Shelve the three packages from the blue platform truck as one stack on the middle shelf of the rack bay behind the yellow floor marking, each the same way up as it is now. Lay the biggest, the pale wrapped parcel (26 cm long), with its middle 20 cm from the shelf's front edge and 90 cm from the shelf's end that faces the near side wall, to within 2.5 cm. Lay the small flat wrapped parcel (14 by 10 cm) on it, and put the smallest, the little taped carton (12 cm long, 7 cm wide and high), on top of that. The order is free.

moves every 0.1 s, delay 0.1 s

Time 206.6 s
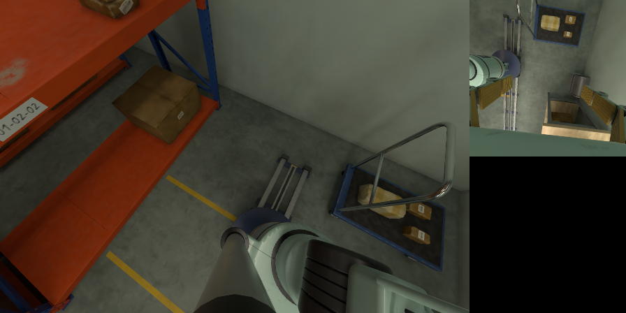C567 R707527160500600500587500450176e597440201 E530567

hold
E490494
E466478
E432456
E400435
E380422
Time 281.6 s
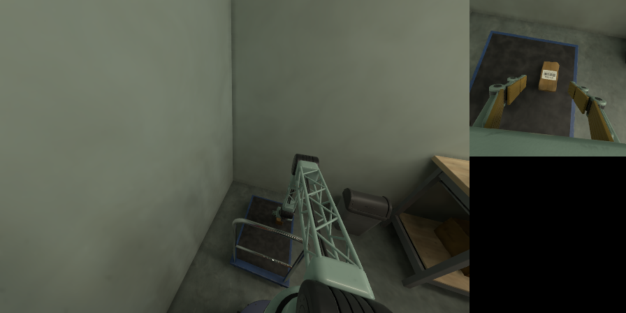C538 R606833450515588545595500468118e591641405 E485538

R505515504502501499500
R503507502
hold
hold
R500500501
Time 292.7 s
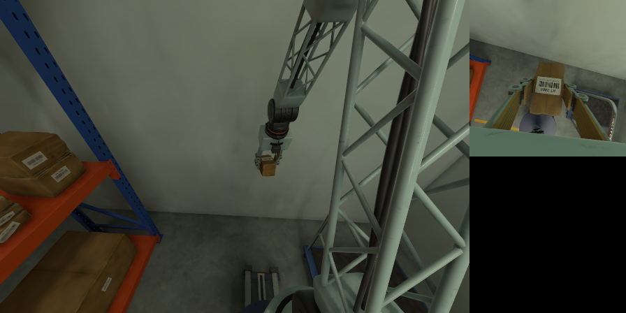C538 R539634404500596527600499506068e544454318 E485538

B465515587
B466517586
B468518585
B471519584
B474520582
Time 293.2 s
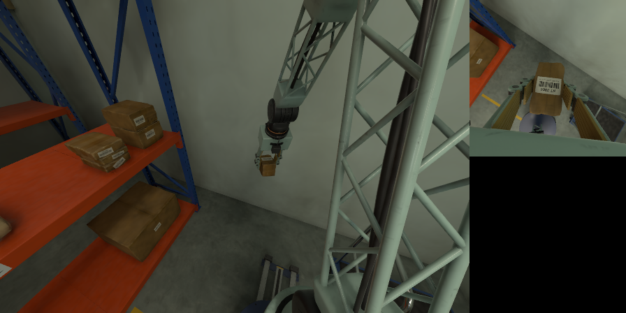C538 R539634404500596527600499505068e545454318 E485538

B476521580
B479521579
B482520577
B484519574
B486519571
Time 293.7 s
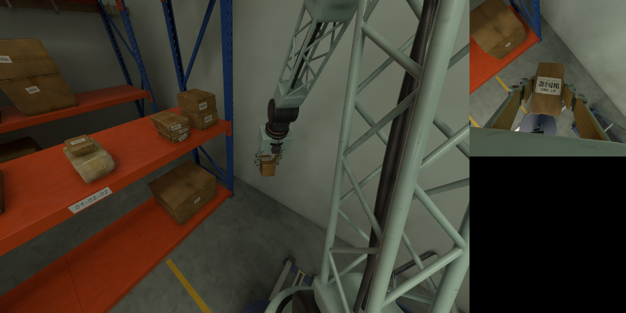C538 R539634404500596527600499505068e545454317 E485538

B489519568
B491517566
B492515563
B494514559
B495513555
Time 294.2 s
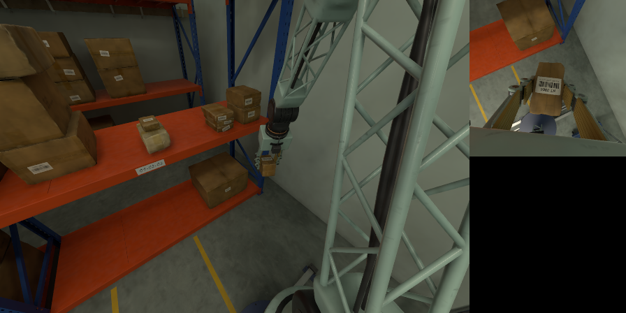C538 R539634404499596528600499506068e544454317 E485538

B496512552
B497510548
B498508544
B499507540
B499506536
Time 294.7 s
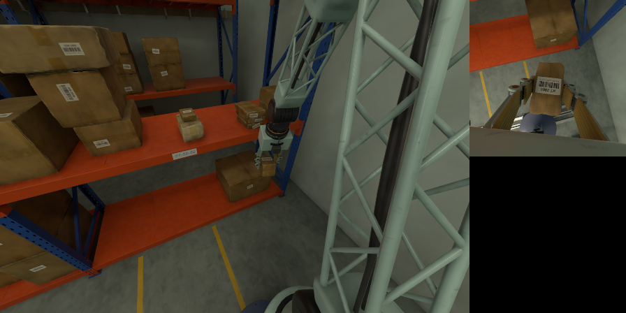C538 R539634404499596528600499506068e543454316 E485538

R500499500500500500500 B499506532
B500505528
B500503523
B499502518
B500502514
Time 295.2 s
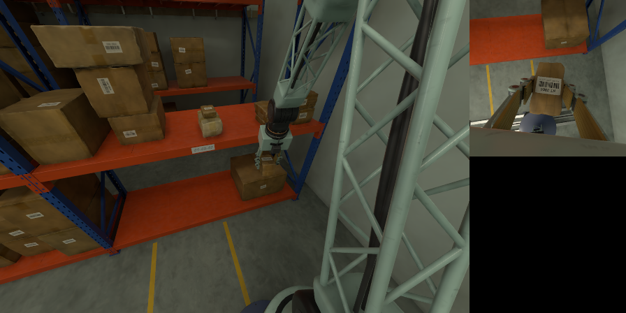C538 R539634404500596528600499505068e542454316 E485538

B500502509
B500501505
R501499499500500501500
hold
hold
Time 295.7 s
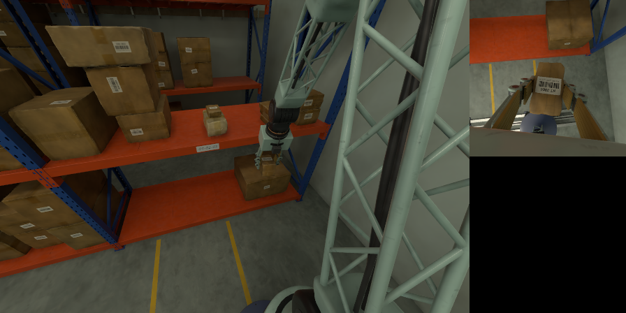C538 R539634404499596528600500505068e542454316 E485538

hold
R499499500
hold
hold
hold
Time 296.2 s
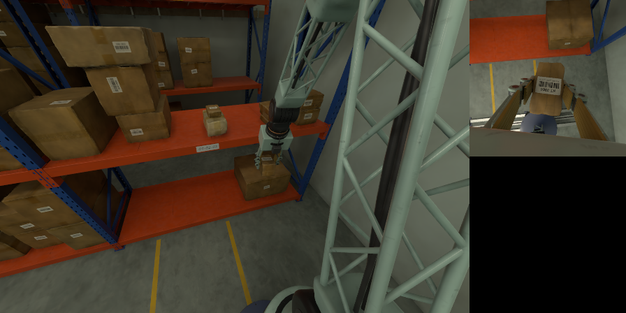C538 R539634404499596528600500505068e542454316 E485538

R492491513501499500500
R483482527
R477477537501498500500
R474476541503498501500
R473474542504498502500
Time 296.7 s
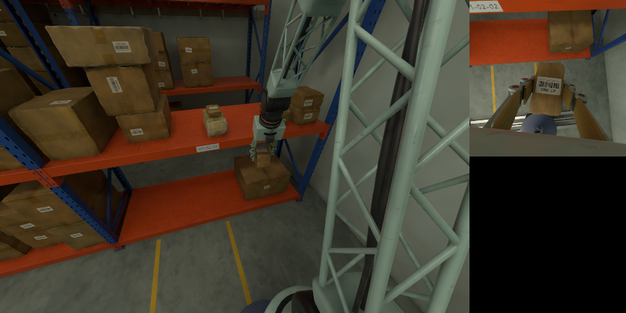C538 R531627416499596528600499507068e540455317 E485538

R473473542504498502500
R474474543504497501500
R473474542504497501500
R473474542505498502500
R474474542505498502500
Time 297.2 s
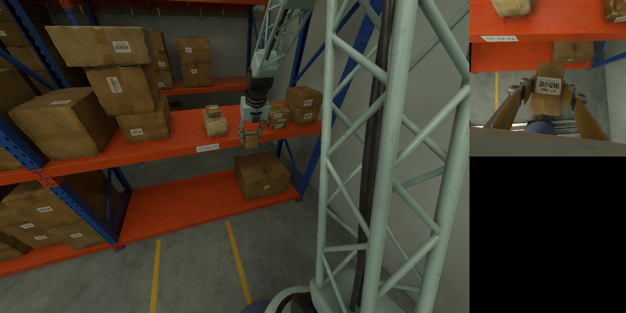C538 R517613439497595531599500511068e534457322 E485538

R474474542504497502500
R473475542504497501500
R474475542504498501500
R473475542505498501500
R473477543505498501500
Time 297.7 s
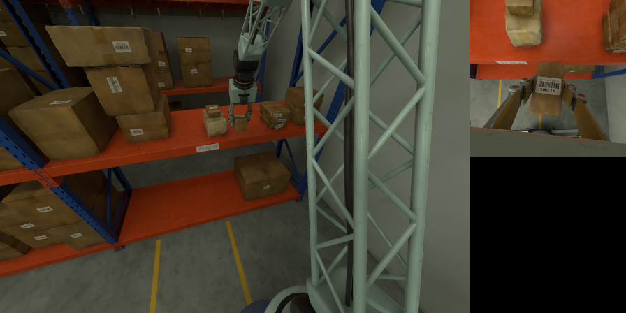C538 R503599462495593535599500515068e529462330 E485538

R473479544505498502500
R472482545504497502500
R472484545505497501500
R472488546505498501500
R472490546505498502500
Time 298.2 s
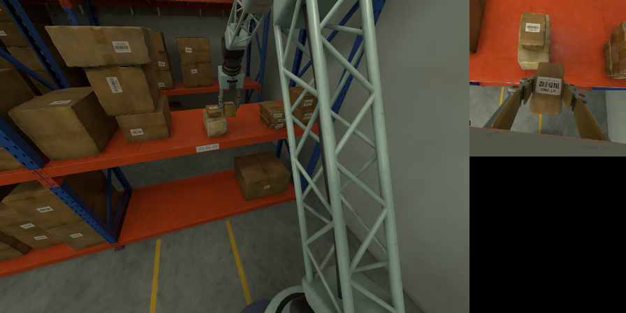C538 R488589486492592539598500520068e522471343 E485538

R471493547505497502500
R470495548505497501500
R470498548506498501500
R471500548506498501500
R471500547506497502500
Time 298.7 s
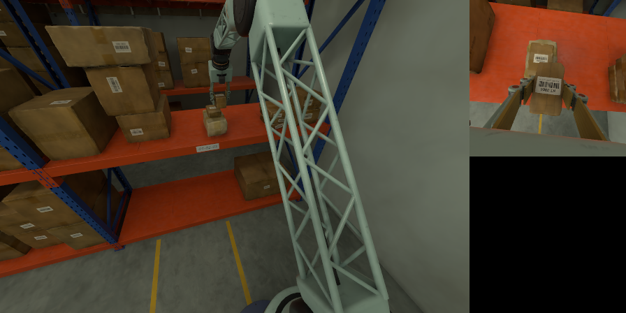C538 R472586511490590542597500524068e514487362 E485538

R471501547505497502500
R474507543505498502500
R478515536505498501500
R486521524505499501500
R494524513
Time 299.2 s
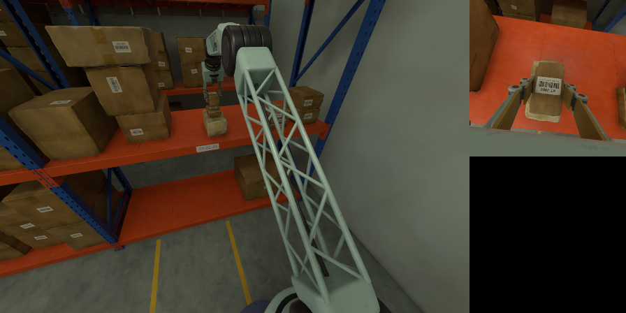C538 R458590533487588545596500528068e505511380 E485538

R499521504
R501515500
R501508499
hold
hold
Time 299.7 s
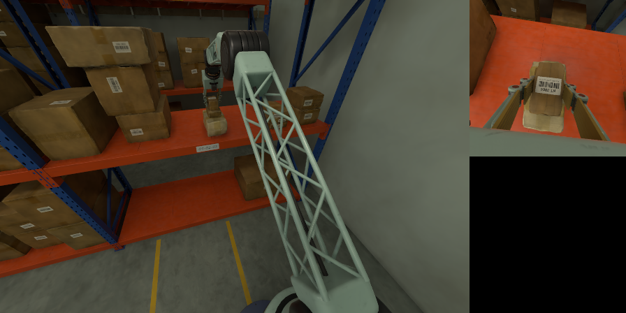C538 R457599535486587548596500527068e504514382 E485538

R501501500500500500535
hold
hold
R500501500
hold
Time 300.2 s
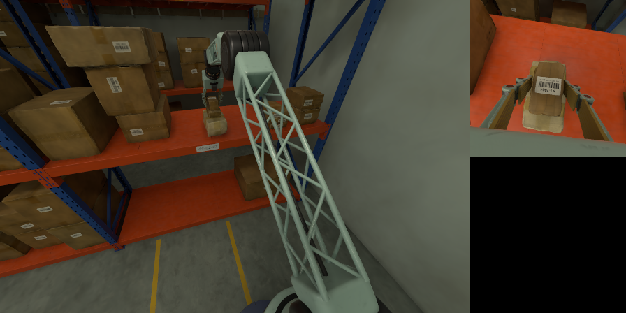C538 R457599535486587548596500527093e504514382 E485538

hold
R501498498
R503489492
R505477484
R507466475
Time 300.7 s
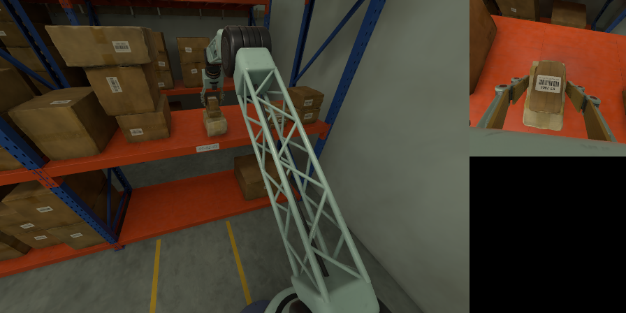C538 R458596533486587548596500527104e505512381 E485538

R509463468498500500500
R511466462497500499500
R513473458495500498540
R513483453493500498540
R514490451491500498540
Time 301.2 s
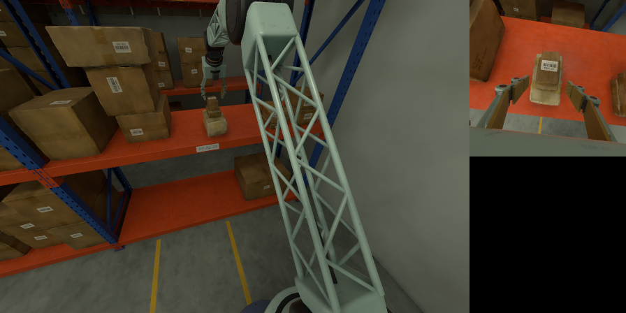C538 R464579513487588546596500527104e510491365 E485538

R515494449490499497540
R515497449490499497540
R515498449489500497540
R515498449489500497530
R513498453490500497500
